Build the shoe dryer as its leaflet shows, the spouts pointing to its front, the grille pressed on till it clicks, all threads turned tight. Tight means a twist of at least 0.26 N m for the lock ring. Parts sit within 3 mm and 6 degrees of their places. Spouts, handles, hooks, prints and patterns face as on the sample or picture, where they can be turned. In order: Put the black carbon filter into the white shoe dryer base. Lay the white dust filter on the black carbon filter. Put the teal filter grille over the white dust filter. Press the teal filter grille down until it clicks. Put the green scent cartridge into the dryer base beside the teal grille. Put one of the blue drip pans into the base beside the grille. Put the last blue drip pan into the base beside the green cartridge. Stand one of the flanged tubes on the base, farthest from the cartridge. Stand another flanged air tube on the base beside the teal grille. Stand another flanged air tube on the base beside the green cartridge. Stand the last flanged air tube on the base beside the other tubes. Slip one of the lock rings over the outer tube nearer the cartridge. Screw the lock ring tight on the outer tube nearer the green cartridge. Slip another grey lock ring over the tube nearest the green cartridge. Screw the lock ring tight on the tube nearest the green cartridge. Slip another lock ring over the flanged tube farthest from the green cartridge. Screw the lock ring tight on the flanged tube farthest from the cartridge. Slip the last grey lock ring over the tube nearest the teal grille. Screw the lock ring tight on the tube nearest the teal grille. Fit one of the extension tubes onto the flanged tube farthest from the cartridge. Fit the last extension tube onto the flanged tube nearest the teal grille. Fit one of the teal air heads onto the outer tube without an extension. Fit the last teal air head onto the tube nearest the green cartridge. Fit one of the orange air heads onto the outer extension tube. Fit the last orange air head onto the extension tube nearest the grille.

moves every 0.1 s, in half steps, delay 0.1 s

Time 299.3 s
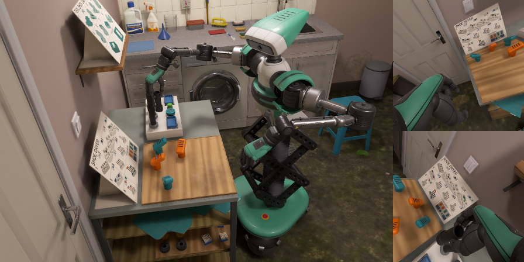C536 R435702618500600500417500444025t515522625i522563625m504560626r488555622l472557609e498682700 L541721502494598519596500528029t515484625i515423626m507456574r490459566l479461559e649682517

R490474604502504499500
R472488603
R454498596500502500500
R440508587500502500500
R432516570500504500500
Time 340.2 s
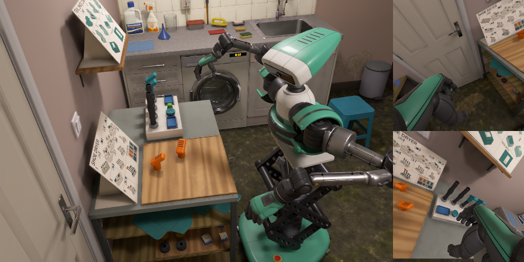C536 R497693633500600498403501524060t515510624i521584626m504584625r488585622l472587609e580681677 L539721433496598519598500520029t515484625i515423626m507456574r490459566l479461559e648682438

R406544457489536506500
R409548450490538507500
R411552444490538507500
R416554437489538508500
R423554435489538508500e408518453
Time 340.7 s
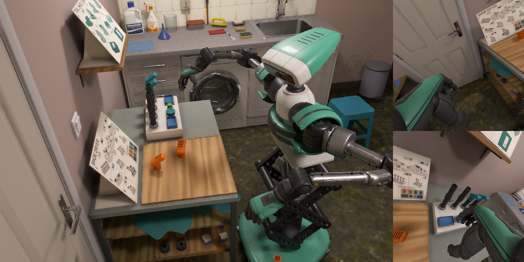C536 R473704621495599489415501553060t515509624i521584626m504585625r488585622l473587609e554683672 L539722433496598519598500520029t515484625i515423626m507456574r490459566l479461559e648682438

R426554433492538509500e410518445
R428554429493538510500
R434558424493536510500
R439556421493536510500
R442558418494538512500
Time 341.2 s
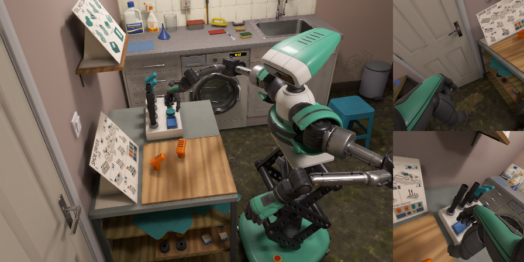C536 R453719604483597485437501578060t515509624i521584626m504585625r488585622l473587609e530689656 L539722433496598519598500520029t515484625i515423626m507456574r490459566l479461559e648682438

R447558415494538512500
R453558413494536512500
R456560410494536512500e452526391
R461560407495538514500e461524382
R468560407497538512500e469524374
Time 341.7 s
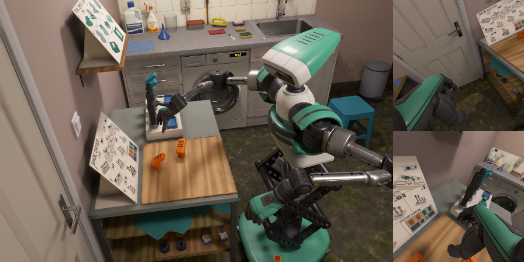C536 R439734582469594488466501594060t515509624i521584626m504585625r488585622l473587609e514697631 L539722433496598519598500520029t515484625i515423626m507456574r490459566l479461559e648682438

R477562408498536511500e481526370
R481562414498532511500e494524370
R490562436498526511500e506522396
R497558462499518508500e509520431
R501538484
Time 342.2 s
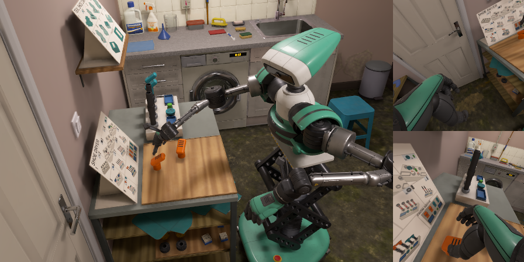C536 R433750560458591498495500600060t515509624i521584626m504585625r488585622l473587609e510702599 L539722433496598519598500520029t515484625i515423626m507456574r490459566l479461559e648682438

R500512497
R500498503500500500500
hold
hold
R503508498
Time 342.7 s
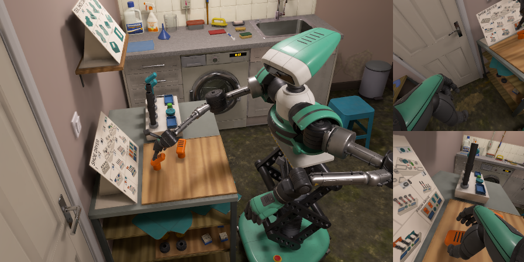C536 R433754559456590500499500600060t515509624i521584626m504585625r488585622l473587609e511704595 L539722433496598519598500520029t515484625i515423626m507456574r490459566l479461559e648682438

R506518498
R507532500
R506538501t500503500i500498500m500497500r500498500l500498500
R504532499t500505500i500496500m500495500r500495500l500496500
R502522499t500505500l500496500
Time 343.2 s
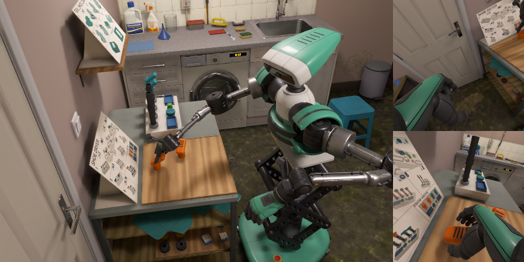C536 R434762558456590500499500600055t515512624i521583626m504582625r488583622l473584609e512708595 L539722433496598519598500520029t515484625i515423626m507456574r490459566l479461559e648682438

Rt500505500i500496500m500495500r500495500l500496500
R500502500t500504500i500495500m500495500r500495500l500496500
Rt500504500i500495500m500495500r500495500l500496500
Rt500504500i500494500m500495500r500495500l500496500
Rt500504500i500494500m500496500r500494500l500496500
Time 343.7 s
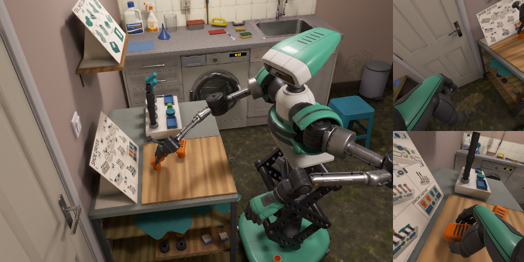C536 R434763558456590499499500600042t515518624i521575626m504575625r488575622l473578609e512708594 L539722433496598519598500520029t515484625i515423626m507456574r490459566l479461559e648682438

Rt500499500i500494500m500501500r500494500l500496500
Rt500503500i500498500m500500499l500494500
Rt501508499i500497499m500499500
Rt501513498i500496499m500497500
Rt501511498
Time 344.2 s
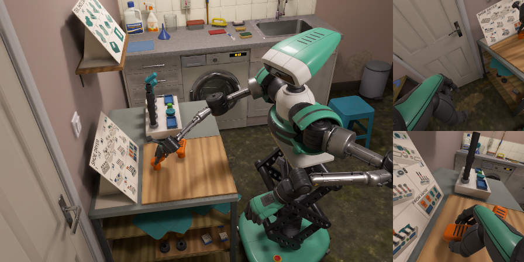C536 R434763558456590499499500600041t515518624i521573626m504574625r488570622l472571609e512708594 L539722433496598519598500520029t515484625i515423626m507456574r490459566l479461559e648682438

R500496500t500511498i500493498m500496499r500497499l500498500
R500478503500498500500
R496454508500496500500i500493499
R487432527500494500500r500498500
R480420550500492500500
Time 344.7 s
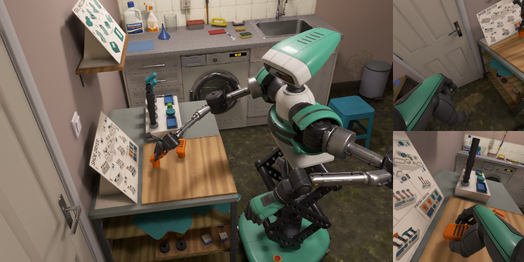C536 R433757559456590499497500600040t515518624i521573625m504573625r488569622l472569609e511707596 L539722433496598520598500520029t515484625i515423626m507456574r490459566l479461559e648682438

R474414566501490502500e489460573
R474416576501490502500e493458575
R475416581500490500500e499460573
R479416583500492500500e504464569
R483416582500492500500e506464565
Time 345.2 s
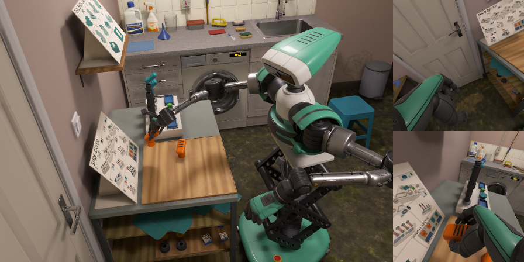C536 R427735577456590495489500599040t515518624i521573626m504573625r488568622l472569609e510698614 L539721433496598520598500520029t515484625i515423626m507456574r490459566l479461559e648682438

R485416581500494500500
R486414582500494500500
R488414581
R492414580502498499500
R492414580
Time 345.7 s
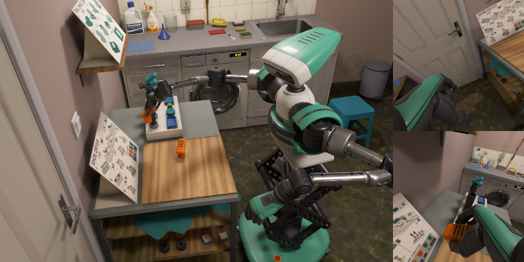C536 R423714598457590493484500599040t515518624i521573626m504573625r488568622l472569609e512689629 L539722433496598520598500520029t515484625i515423626m507456574r490459566l479461559e648682438

R495414581e517462537
R496414582e518460534
R499416583
R500422584498502501500
R501444582498504501500
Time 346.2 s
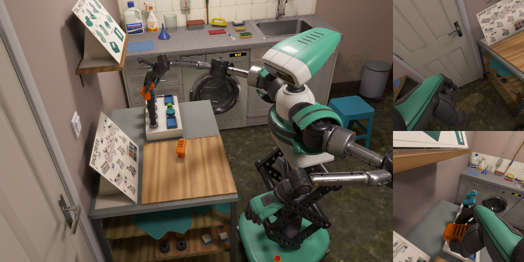C536 R422692619457590493484500599040t515518624i521573626m504573625r488568622l472569609e516679637 L539722433496598520598500520029t515484625i515423626m507456574r490459566l479461559e648682438

R501472579
R501510552500504500500
R499534523
R500532503
hold
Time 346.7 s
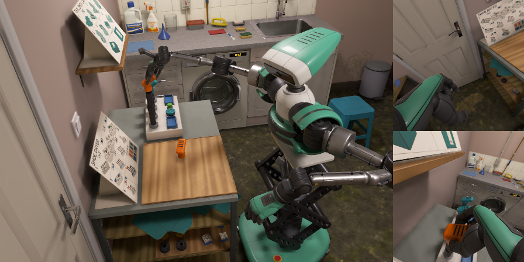C536 R423691633457590493486501599040t515518624i521573626m504573625r488568622l472569609e520680643 L539722433496598519598500520029t515484625i515423626m507456574r490459566l479461559e648682438

hold
hold
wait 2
R500502500t500521496i499488498m500494499
Rt502535489i499481495m500490497
Rt503542484i499477493m501488496
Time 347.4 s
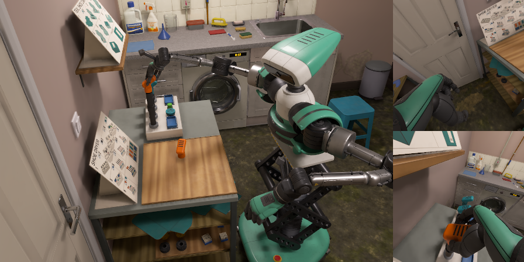C536 R423692632457590494486500599039t515519624i521573626m504573625r488568622l472569609e520680644 L539722433496598519598500520029t515484625i515423626m507456574r490459566l479461559e648682438

Rm501487496
Rt503541484i500475492m501486495r500497499l500499500
hold
R500500500
R500504500503498500500
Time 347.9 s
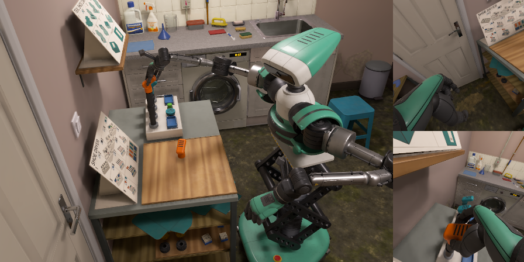C536 R423692632457590494486500599038t514521624i522573626m505574625r487568622l472568609e520680644 L539722433496598519598500520029t515484625i515423626m507456574r490459566l479461559e648682438

R499508498
R499508498
R500508500500498500500
R500510500
R500512500t505541484r501498500
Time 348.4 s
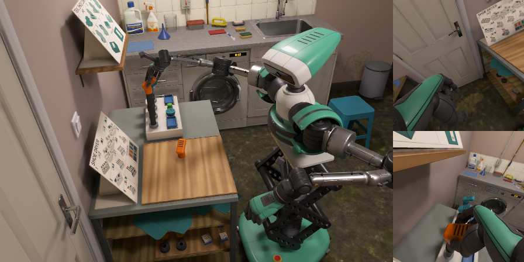C536 R422694632457590494485499599038t514521624i522573626m505574625r487568622l472568609e520681644 L539722433496598520598500520029t515484625i515423626m507456574r490459566l479461559e648682438

R502512499
R500512500e504498505
R500512500
R500512500
R500516500
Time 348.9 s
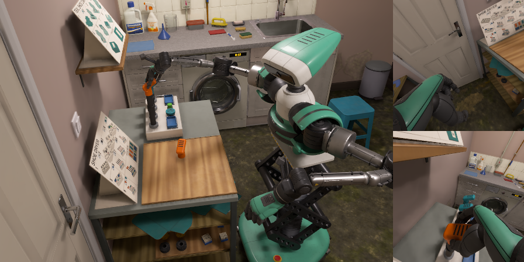C536 R423697632456590494485499599038t515521624i522573626m505574625r488568622l472568609e521681645 L539722433496598520598500520029t515484625i515423626m507456574r490459566l479461559e648682438

R500516503
R500514503
R498512501
R500512500
R500514500
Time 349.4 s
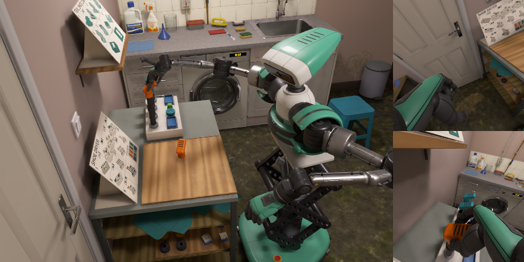C536 R422700632456590494485499599037t515521624i522573626m505573625r488568622l472568609e521682646 L539722433496598520598500520029t515484625i515423626m507456574r490459566l479461559e648682438

R500516500
R498520501
R497524502
R497528502
R496532501t503541484m499487497r499499500
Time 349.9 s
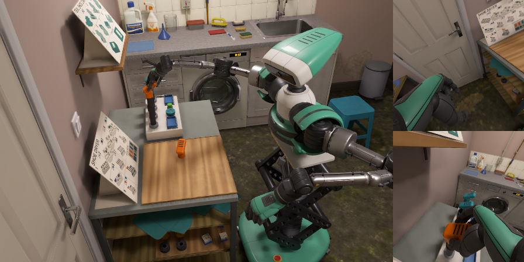C536 R423700632455589494484499599037t517521624i522573626m505574625r488567622l472568609e522683647 L539722432496598520598500520029t515484625i515423626m507456574r490459566l479461559e648682438

R494534502
R494504502500500500500
R494504502500500497500
hold
hold
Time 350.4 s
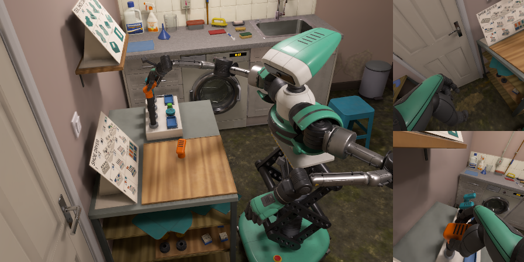C536 R423700632455589494484499599037t517521624i522574626m504574625r487566622l472568609e522683647 L539722433496598520598500520029t515484625i515423626m507456574r490459566l479461559e648682438

hold
hold
hold
R496504501500502497500t503537487i499477494m500487497
R496502501t501518496i499489498m500494499
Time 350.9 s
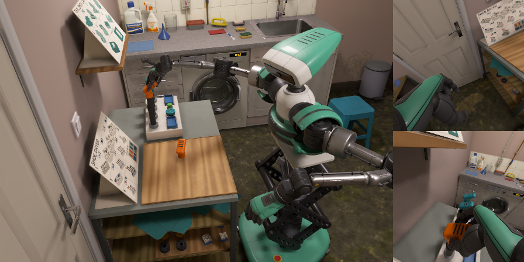C536 R423700632455589494484499599037t517521624i522574626m504574625r487566622l472568609e521683646 L539722433496598520598500520029t515484625i515423626m507456574r490459566l479461559e648682438

R498500501t500499500i500501500m500501500
Rr500501500l500501500
Rt500499500i500502500m500502500r500502500l500502500
R500498500t500499500i500502500m500502500r500503500l500503500
R500478500500498500500t500497500i500503500m500504500r500505500l500505500
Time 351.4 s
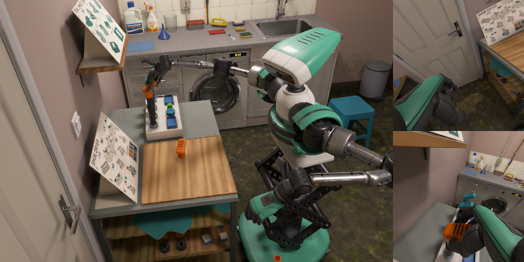C536 R423700632456590495485499599043t517519624i522576626m504576625r487567622l472569609e521683646 L539722433496598519598500520029t515484625i515423626m507456574r490459566l479461559e648682438

R500452500500496500500t499494500i500504500m500504500r500509500l500509500
R507424502500484500500t499491500i500508500m500509500r501512500l501512500
R521410502500472500500t499493500m500507500r501511500l500513500
R552426496500462500500i499503500m500503500r500509499
R576456489497460500500t499499500e557494567
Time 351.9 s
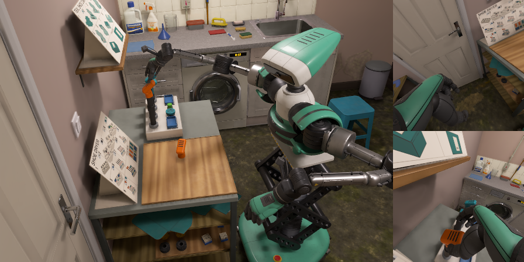C536 R425685632458590489472499596060t516510624i522585626m504585625r488582622l472586610e522679647 L539722433496598520598500520029t515484625i515423626m507456574r490459566l479461559e648682438

R589500479499460498500r500502500e570510575
R588536467499460498500
R579562459499460498500
R570572453499460498500
R561578448499458498500
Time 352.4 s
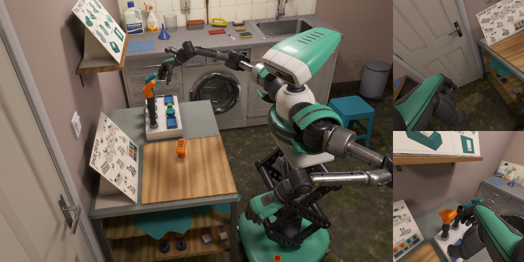C536 R448691623466590473437499578060t515509624i521584626m504585625r488585622l472587610e542683666 L539722433496598520598500520029t515484625i515423626m507456574r490459566l479461559e648682438

R554582445499458498500
R546584444499458498500 L500500500
R539586439499460498500
R533586436499460498500
R526586434499460498500
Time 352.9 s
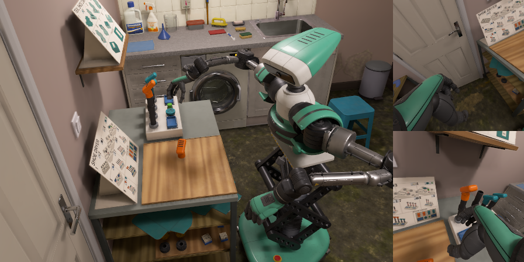C536 R459710609476590463416500554060t515509624i521584626m504585625r488585622l472587610e552685671 L539722433496598519598500520029t515484625i515423626m507456574r490459566l479461559e648682438

R520586433499460498500
R515586432499462498500
R508588430499470498500
R503590430499480498500
R499592434500490500500e458530476
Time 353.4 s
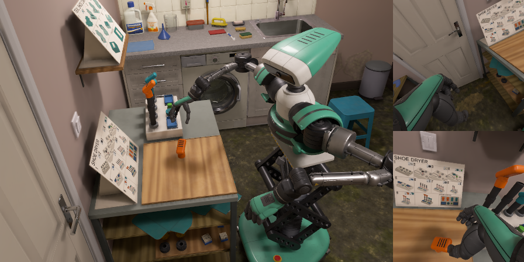C536 R464733591490590457403501525060t515509624i521584626m504585625r488585622l472587610e551688670 L539722433496598519598500520029t515484625i515423626m507456574r490459566l479461559e648682438

R497592445e457530472
R495582464
R497570482
R500540493
R500514500
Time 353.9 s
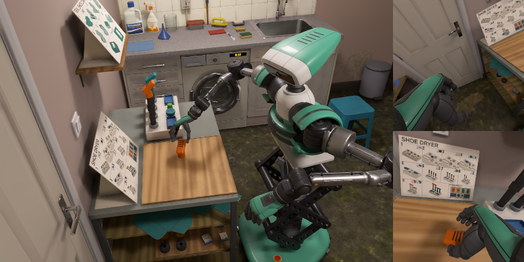C536 R463754581492590457402501522060t515509624i521584626m504585625r488585622l472587610e542696665 L539722433496598519598500520029t515484625i515423626m507456574r490459566l479461559e648682438

hold
hold
R501518502
R501538502t500503500i500498500m500497500r500497500l500498500
R501544502t500505500i500496500m500495500r500495500l500496500
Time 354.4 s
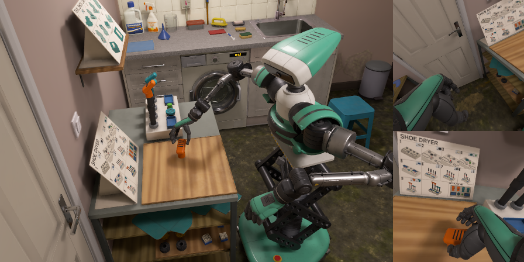C536 R463757581491590457403501522060t515509624i521584626m504585625r488585622l472587610e542697664 L539722433496598520598500520029t515484625i515423626m507456574r490459566l479461559e648682438

R498536501t500505500m500495500
R500520500t500505500i500496500m500495500r500495500l500497499
Rt500504500i500495500m500495500r500495500l500497500
Rt500504500i500495500m500495500r500495500l500496500
Rt500504500i500494500m500495500r500495500l500495500
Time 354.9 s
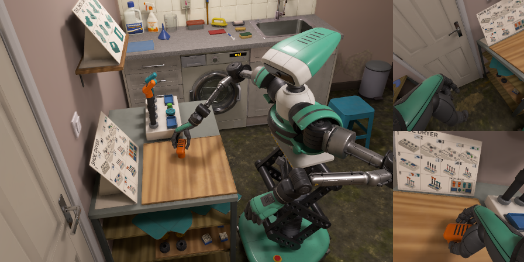C536 R463763581491590457403501522046t515516624i521578626m504577625r488577622l472581609e541700663 L539722433496598519598500520029t515484625i515423626m507456574r490459566l479461559e648682438

Rt500504500i500494500m500495500r500494500
Rt500499500i500493500m500499500r500494500l500496500
Rt500503499i500498499m500499499r500495500l500493500
Rt500509499i500497499m500499499
Rt501513498i500497499m500498499
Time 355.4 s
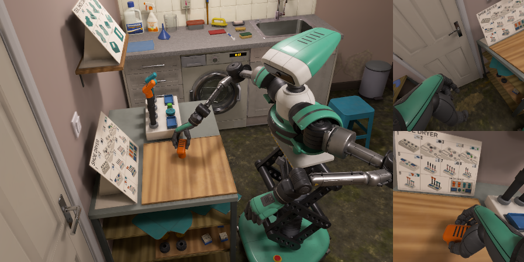C536 R463763581491590457403501522041t515516624i521572626m504573625r488570622l472572609e541700663 L539722433496598519598500520029t515484625i515423626m507456574r490459566l479461559e648682438

Ri500496499r500498499
R501496502i500494499m500496499r500497499l500498500
R504480505498502501500t500510499
R508462514500504503500r500498500
R521450535501512502500
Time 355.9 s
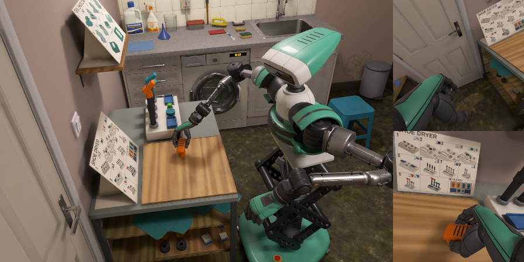C536 R464760582490590457403501523040t516518624i521573625m504573625r487569622l472569609e542699664 L539722433496598520598500520029t515484625i515423626m507456574r490459566l479461559e648682438

R534446557500520500500
R542442574499526498500
R542442584500526500500
R535442588500526500500
R528442589502528499500
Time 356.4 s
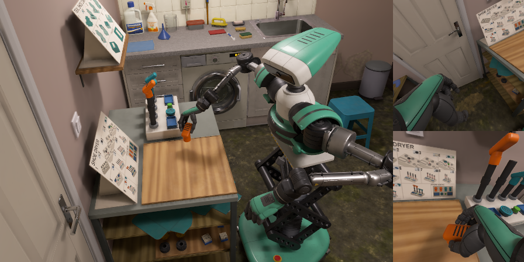C536 R472746598482590460409500541040t516518625i521573625m504573625r487569622l472569609e555690672 L539722433496598520598500520029t515484625i515423626m507456574r490459566l479461559e648682438

R521438589500528497500
R514436589500528497500
R504434589500528500500t499511498r501498499e558480507
R494432586500528500500e546488506
R483432585500528500500
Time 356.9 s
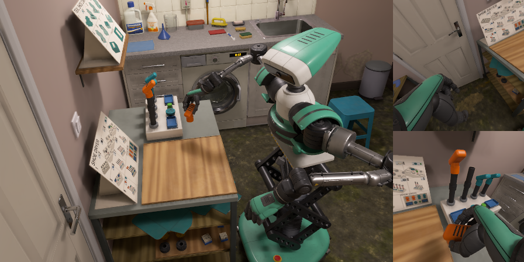C536 R475730621473590466422500563040t515518624i521573625m504573625r488569622l472569609e573680676 L539722433496598520598500520029t515484625i515423626m507456574r490459566l479461559e648682438

R475432581502526499500
R463430575500528500500
R454430569500528500500
R445432563500528500500
R436434557500528500500
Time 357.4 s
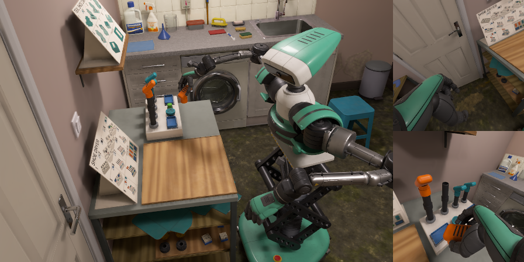C536 R467712641466590473440501580040t515518624i521573625m504573625r488569622l472569609e574679676 L539722433496598519598500520029t515484625i515423626m507456574r490459566l479461559e648682438

R428436551500528500500
R420440544501528502500
R412444535501528502500
R406448527503528500500
R401452518503528500500
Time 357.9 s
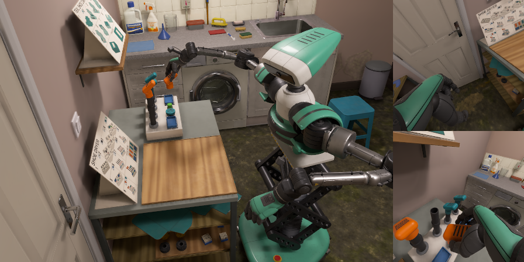C536 R444695654460590483463501593040t515518624i521573625m504573625r488569622l472569609e546685668 L539722433496598519598500520029t515484625i515423626m507456574r490459566l479461559e648682438

R400460512501530502500e391490424
R402470502501528502500e404478417
R412480498502524503500r500499500
R435502496502518503500
R460518497504512502500
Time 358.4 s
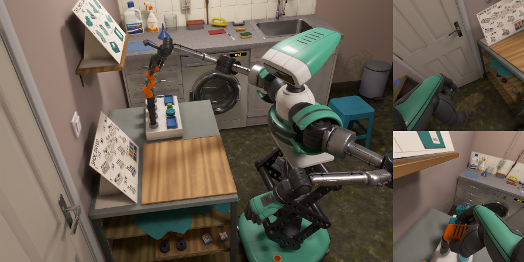C536 R423689656458590491483502598040t515518624i521573625m504573625r488569622l472569609e526682652 L539722433496598519598500520029t515484625i515423626m507456574r490459566l479461559e648682438

R482518499
R493506500501502502500
R500500500
hold
hold
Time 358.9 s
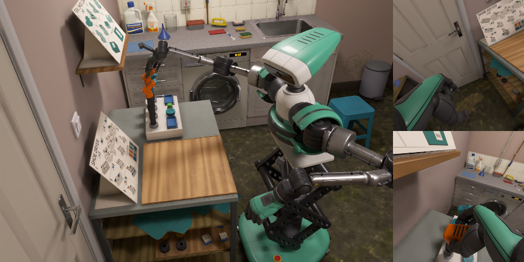C536 R419692656457590494487500599040t515518624i521573625m504573625r488569622l472569609e522681646 L539722433496598519598500520029t515484625i515423626m507456574r490459566l479461559e648682438

R500500500t500515497i500493498m500496499r500498499
R500502500t502528493i500486497m501492498r500496499
Rt504541485i499479494m501488497r500495499
R500500500t504542485i499478494
Rt504541484i499476493m500486496r501495499l500499500
hold
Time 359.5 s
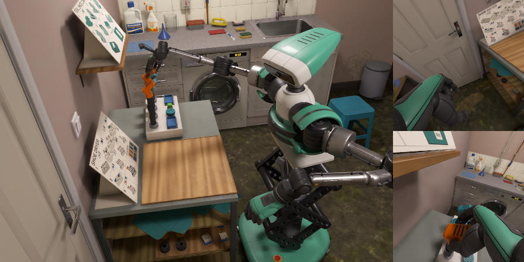C536 R419692656457590494487500599038t515520624i521573625m504573625r487568622l472569609e522682647 L539722433496598519598500520029t515484625i515423626m507456574r490459566l479461559e648682438

Rt503541484r501495499
R500502500501498502500
R500504500500496503500
R501508502500496503500
R501508502
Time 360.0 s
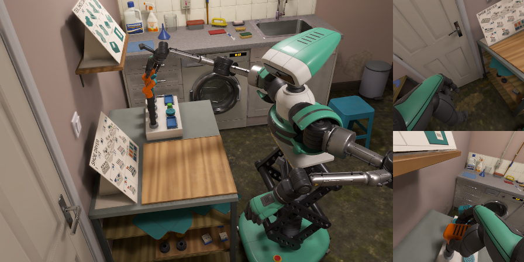C536 R419693656456590494485500599037t516520624i520573625m504573625r488568622l472568609e522682647 L539722433496598520598500520029t515484625i515423626m507456574r490459566l479461559e648682438

R501508502
R500510500
R500512500
R500514500
R500514500
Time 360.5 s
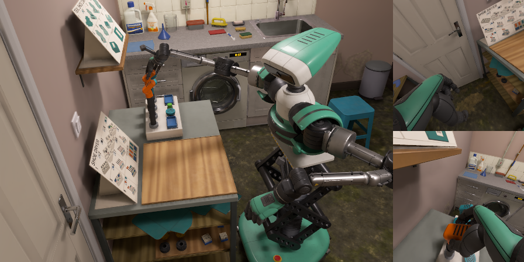C536 R419695656456589493484500599037t516520624i520573625m504573625r488567622l472568609e523684649 L539722433496598520598500520029t515484625i515423626m507456574r490459566l479461559e648682438

R498516501
R498518501
R498518501
R498518501
R498518501
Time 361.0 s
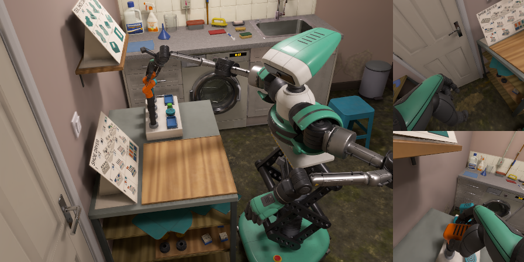C536 R419698656456589493484500599037t516520624i520573625m504573625r488567622l472568609e524685649 L539722433496598520598500520029t515484625i515423626m507456574r490459566l479461559e648682438

R498518501t501541484r500495499
R498518501
R498518501
R498522501
R498526501
